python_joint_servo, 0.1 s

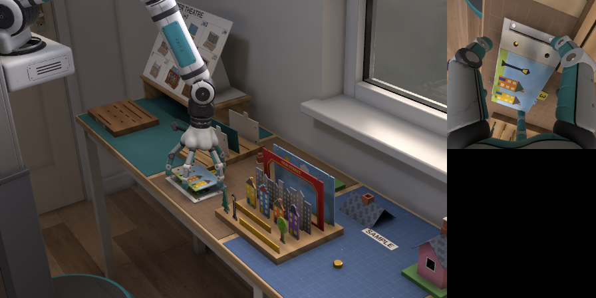R joints 50 61 97 -12 29 5, 351 -392 38, -15 2 -99, 70 -70 -12, 151, tips 0 -83 147, 80 -26 146, 49 67 147, -50 68 146, -79 -25 147. Torso joints 847. Base. Camera -622 -1700 929, 57 69 -45, 75 -65 -5
arm.servo_j([0.881, 1.065, 1.697, -0.211, 0.498, 0.091])
arm.gripper.move(0.151)
arm.move_thumb(0.000, -0.083, 0.147)
arm.move_index(0.080, -0.026, 0.146)
arm.move_middle(0.049, 0.067, 0.147)
arm.move_ring(-0.050, 0.068, 0.146)
arm.move_little(-0.079, -0.025, 0.147)
torso.move(0.847)
base.move(0.000, 0.000, 0.000)

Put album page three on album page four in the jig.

arm.servo_j([0.881, 1.077, 1.692, -0.209, 0.489, 0.089])
arm.gripper.move(0.136)
arm.move_index(0.055, -0.012, 0.150)
arm.move_ring(-0.028, 0.049, 0.150)
arm.move_little(-0.079, -0.026, 0.147)
